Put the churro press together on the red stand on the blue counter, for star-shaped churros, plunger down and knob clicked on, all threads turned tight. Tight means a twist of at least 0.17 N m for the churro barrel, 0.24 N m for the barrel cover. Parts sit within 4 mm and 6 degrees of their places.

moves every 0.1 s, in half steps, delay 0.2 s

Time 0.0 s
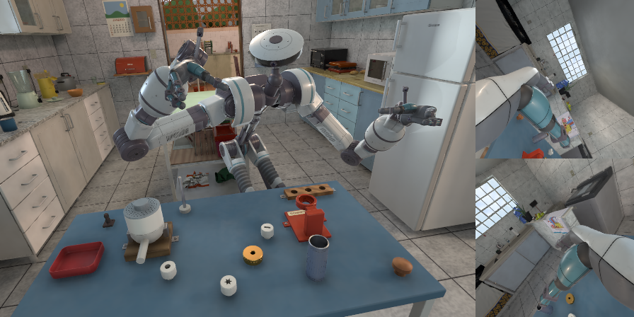C526 R475534428562539432425506435119t521486652i530630654m506630655e386596495 L634566452414485452451507587119t521513652i530370654m506370654e660661580

hold
R500496500 L500494500
R499484502e504492493 L500482500e505480505
R499470502e508480490 L499468502e506462509
R499456502e508466492 L499454502e506450509
R499448502e504456493 L500448502e507446504
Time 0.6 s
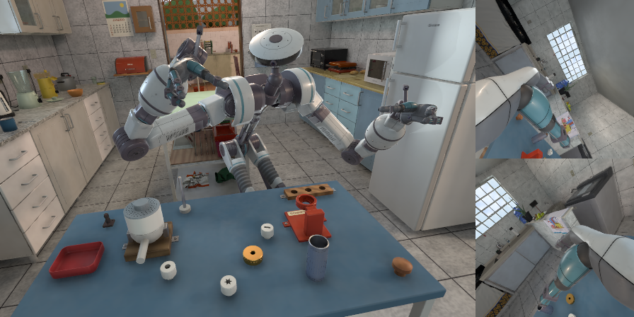C526 R475532428562539432425506435119t521486652i530630654m506630655e386595495 L634563451414484452451507587119t521513652i530370654m506370654e660659580

R500440502e504448493 L500442500e511442502
R502448500500500500500e503452495 L500448500500500498500e507446502
R500452500e501456498 L500452500e503450503
R500454500e501458498 L500454500e503452503
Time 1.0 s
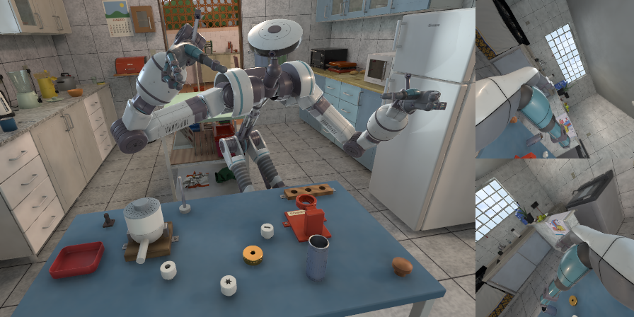C526 R475520428562539432425506435119t521486652i530630654m506630655e388586493 L633552452414484452451507587119t521513652i530370654m506370654e662648581

R500454500e501458498 L500454500e503454503
R500460500e503462497 L500460500e501456504
R500458500e503464497 L502460500e499456504
R500458500e503464497 L500458500e499454506
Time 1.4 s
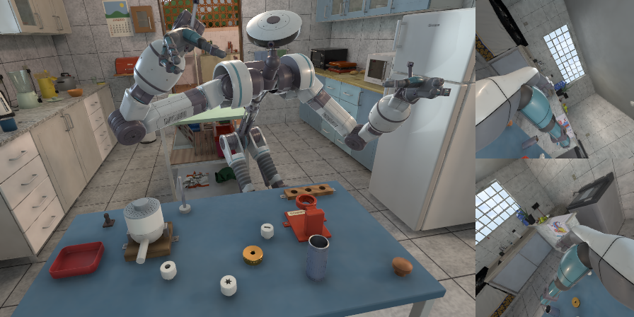C526 R475511428562539432425506435119t521486652i530630654m506630655e388577492 L633542452413485452451508587119t521513652i530370654m506370654e663638581

R501458498e505462497 L500456500e499452506
R501464498e509470494 L500466498e498454509
R501476498e511484493 L501480498500500502500e497464511
Re511498493 L501496498e496482509
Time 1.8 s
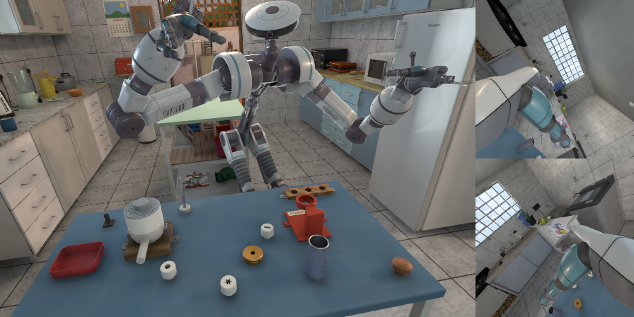C526 R475503428562539432425506435119t521486652i530630654m506630655e389569491 L633535452413485452451508587119t521513652i530370654m506370654e663628582

R501500498
hold
hold
hold
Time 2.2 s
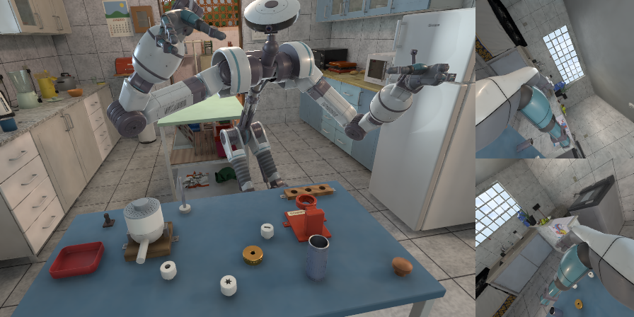C526 R475501428562539432425507435119t521486652i530630654m506630655e391567490 L634533452414484452451507587119t521513652i530370654m506370654e662624584

hold
Ri499500500m500494500
Ri496500500m500465495
Ri493500499m501435470
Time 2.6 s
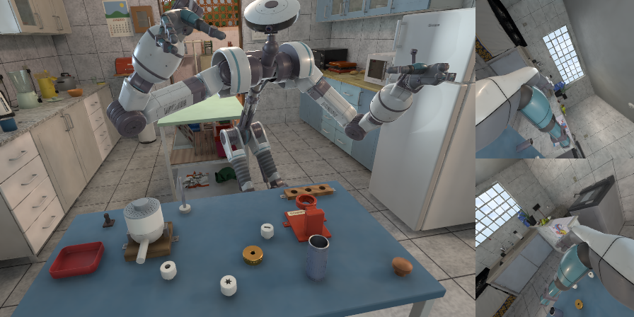C526 R475500428562539432425506435119t521486652i530630654m506630655e391567490 L634532452414484452451507587119t521513652i530370654m506370654e662624584

Ri493500499m502436449
Rm503460446
Rm502486466
hold
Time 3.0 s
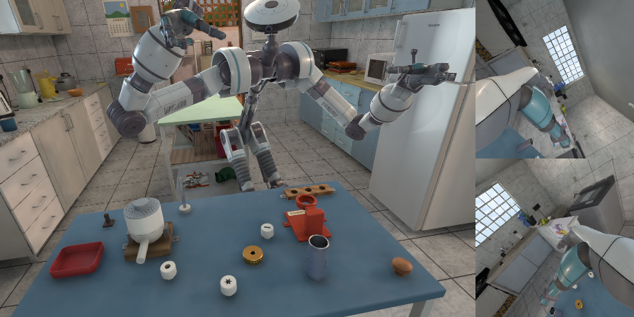C526 R475500428562539432425506435089t521486652i523629653m507561616e391567490 L634532452414484452451507587119t521513652i530370654m506370654e662624584

Rm500499496
hold
R501502496t500502501i500491502m500500499
R503508487502502501500t500505501i500487502
R504518474505504503500t500509501i500485501
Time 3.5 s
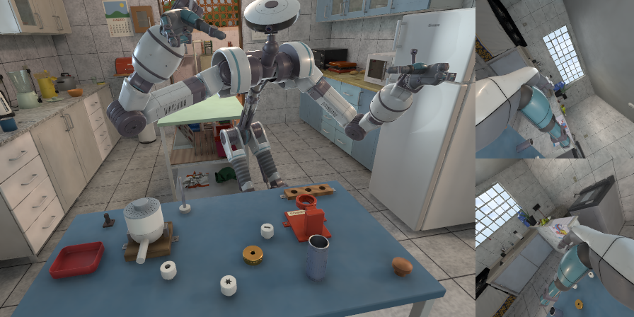C526 R475500428562539432425506435085t521486652i522629653m508554594e391567490 L634532452414484452451507587119t521513652i530370654m506370654e662624584

R508536459505506505500t500511501i500488500
R511556444507508504500t500512501i500489500
R511574437510510506500i500490500
R511584437510512506500t500504498i500489500
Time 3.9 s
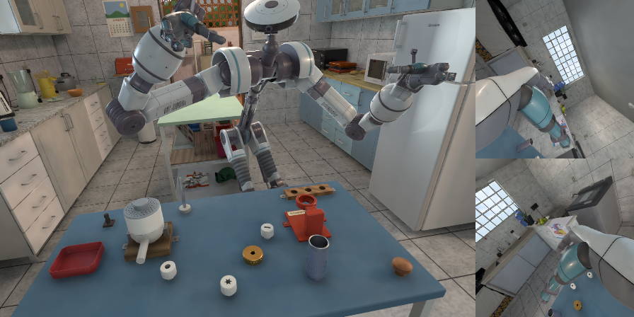C526 R476504423560542432423506437069t522494654i522613654m508554593e390566491 L634532452414484452451507587119t521513652i530370654m506370654e662623584

R510590442510512508500t500506499i500494500
R511590444512512507500t500508499i500495500
R511590446512510505500t500510500
R509592446510510506500t500511500
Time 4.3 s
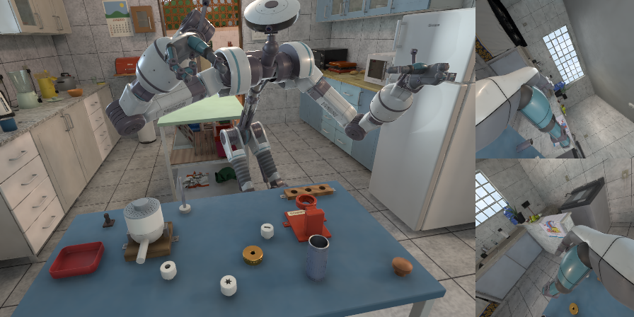C526 R478519411554548431419507442055t522503653i522602654m508554593e389567492 L634532452414484452451507587119t521513652i530370654m506370654e662623584

R509592446510512508500t500506501i500494500m500500499e488448501
R510586450510512508500t499500500i499500500m500501500e484416500
R506574459510510506500t500501500i499500500m500500501e494442493
R505564468507508504500t500503500i500498500m500500501e516508480
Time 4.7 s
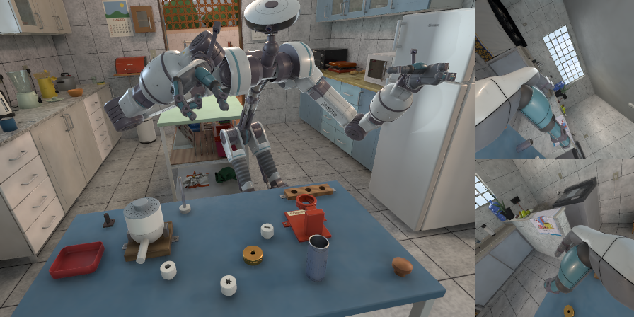C526 R480541398545557431414508450040t522515653i522598654m508554593e388561492 L634532452414484452451507587119t521513652i530370654m506370654e662624584

R506562468507508504500t501516498i502485498m500499497e528552471
R509574461509508504500t500502500i500501500m500500499
R511586454510510506500t500499500
R511598454512510507500m500500502
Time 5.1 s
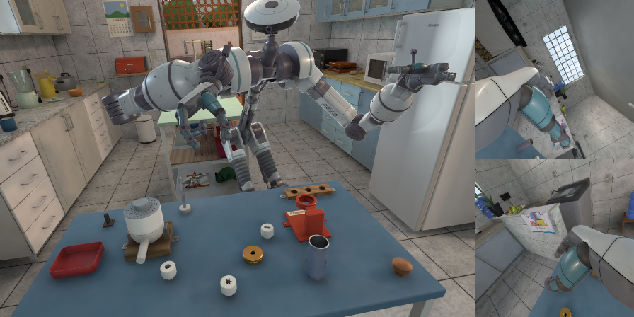C526 R481556390538563432410507456034t522519653i522593654m508554593e390559488 L634532452414484452451507587119t521513652i530370654m506370654e662624584

R511598454510512508500m500500501e548568470
R508596457510512508500e547558474
R508598459510512508500e546556476
R509600463510512508500e545554481
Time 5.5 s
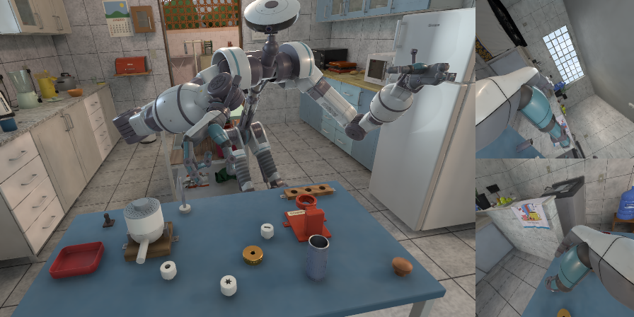C526 R483575381530570435407506463037t522518653i521598654m508554593e400574482 L634532452414484452451507587119t521513652i530370654m506370654e662624584

R508602465510512508500e545552483
R508600467510512506500e544550487
R507604471510510506500e544548487
R506598476510510506500e541544490
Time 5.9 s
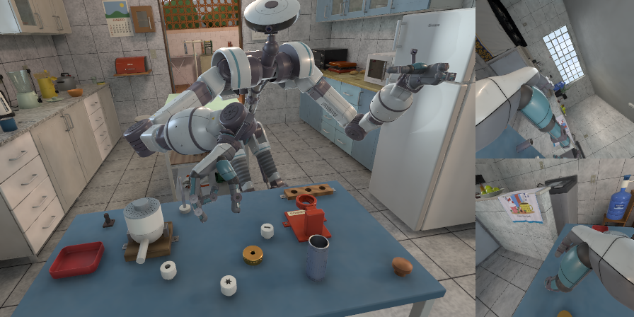C526 R484596373521576439404504472037t522518653i521598654m508554593e409585477 L634532452414484452451507587119t521513652i530370654m506370654e662623584

R503590481508510506500e537538493
R502572485505508505500e530528495
R502558491505506505500
R501536496
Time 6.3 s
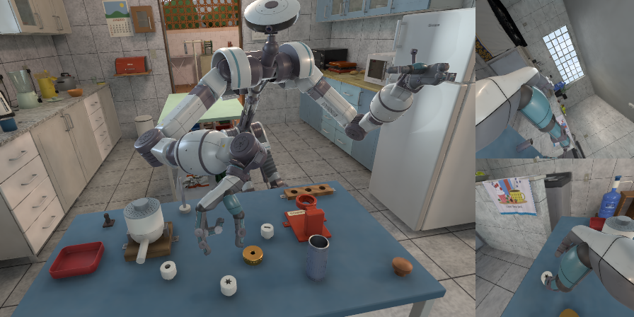C526 R485617367514581443402501479037t522518653i521598654m508554593e418594475 L634532452414484452451507587119t521513652i530370654m506370654e662624584

R501520498502502501500
R500508500
hold
hold
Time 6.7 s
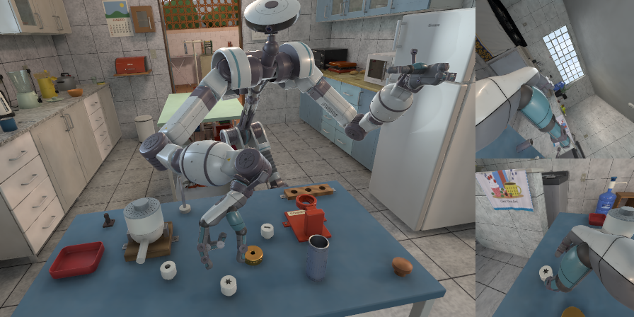C526 R485625366510583445402500482037t522518653i521598654m508554593e421598475 L634532452414484452451507587119t521513652i530370654m506370654e662624584

hold
Re495488497
Re487470491
Re482456486
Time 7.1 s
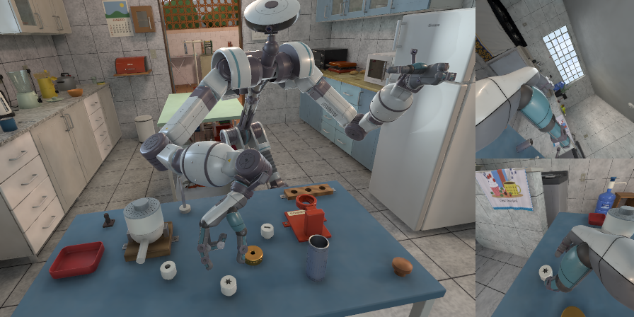C526 R485626366510583445402500482037t522518653i521598654m508554593e422598475 L634532452414484452451507587119t521513652i530370654m506370654e662624584

Re482452484
Re484452485
R498500500e489460488
Re492476494
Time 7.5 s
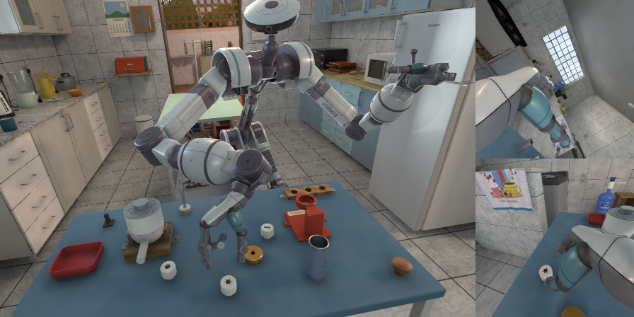C526 R485626366510583445402499482037t522518653i521598654m508554593e419591472 L634532452414484452451507587119t521513652i530370654m506370654e662624584

hold
hold
hold
hold
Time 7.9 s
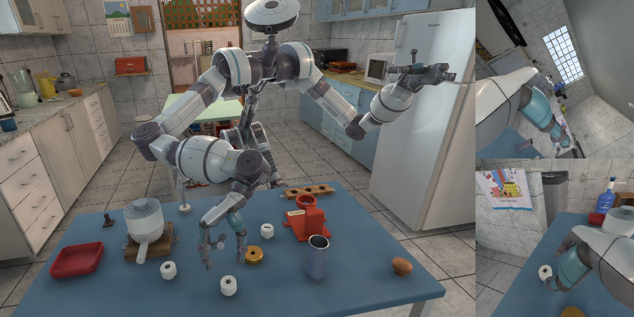C526 R485626366510583445402500482037t522518653i521598654m508554593e417585471 L634532452414484452451507587119t521513652i530370654m506370654e662624584

R501506496t500502500i500499500
R503514489t500504500i500495500
R505526480t500510499i501491499m500500499
R508534475t500501500i500499500m500501500
R506536476t499500500i500499500m500500501
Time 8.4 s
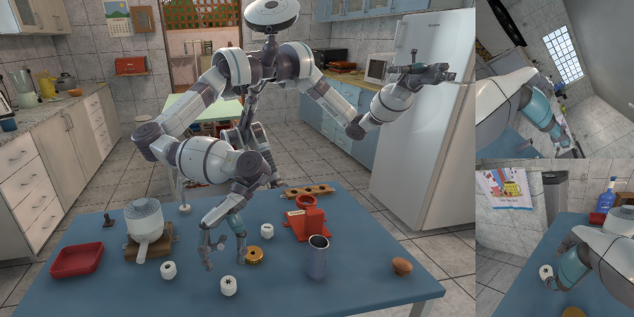C526 R486627365510583445402500482035t522520653i521597654m508554593e418586470 L634532452414484452451507587119t521513652i530370654m506370654e662624584

R503530479t500498501i500502501m500500501
R503520487
R502512493
hold
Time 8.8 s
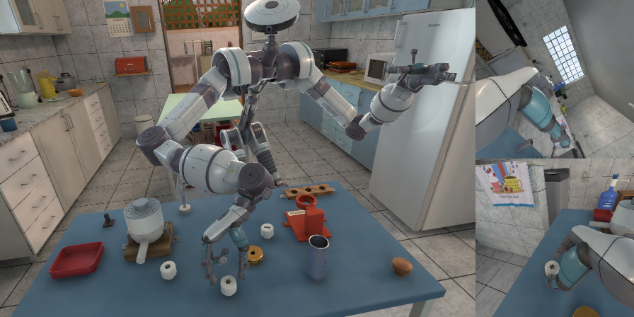C526 R487634360510583446402500482031t521522653i522594654m508554593e422590469 L634532452414484452451507587119t521513652i530370654m506370654e662624584

hold
hold
Rt500505500i500496500
Rt500507500i500494500
Ri500494500
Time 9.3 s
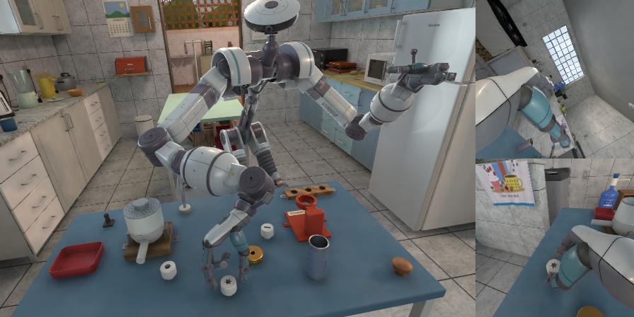C526 R487636360510583445402500482031t522523654i522594655m508554593e423591469 L634532452414484452451507587119t521513652i530370654m506370654e662624584

Rt500506500i501494500
Rt500505500i501494500
Rt499500500i500497500
Rt500505499i500494499m500500499
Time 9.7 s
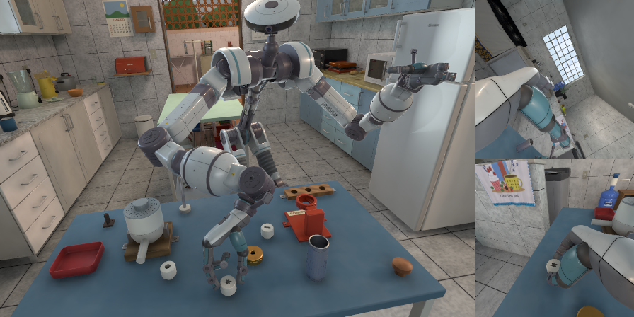C526 R487636360510583445402500482021t522529654i522588655m508554593e423591469 L634532452414484452451507587119t521513652i530370654m506370654e662624584

Rt500510497i501489497m500499496
Rt501515496i502486496
Rm500500496
R500492500t501516496i502486497m500500496
